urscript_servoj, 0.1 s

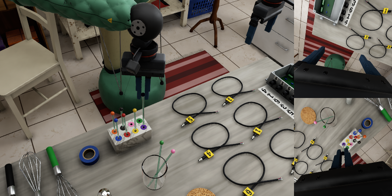R joints 121 62 -120 95 92 -83 73, 819 -527 212, 14 -15 -98, -68 -73 1, 10. L joints 94 22 -84 85 92 -98 63, 852 -19 215, 0 0 -100, 0 -100 0, 110. Torso joints 568. Camera 1211 -830 739, -52 42 -74, 63 78 0
servoj([2.1036, 1.0763, -2.1012, 1.6574, 1.6025, -1.4447, 1.2770]) # right
rq_move(231) # right
servoj([1.6369, 0.3805, -1.4637, 1.4785, 1.6140, -1.7034, 1.1043]) # left
rq_move(0) # left
set_torso([0.568])

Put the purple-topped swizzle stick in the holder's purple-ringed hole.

servoj([2.0998, 1.0769, -2.1193, 1.6650, 1.5961, -1.4214, 1.2855]) # right
rq_move(255) # right
servoj([1.6371, 0.3818, -1.4632, 1.4803, 1.6142, -1.7034, 1.1049]) # left
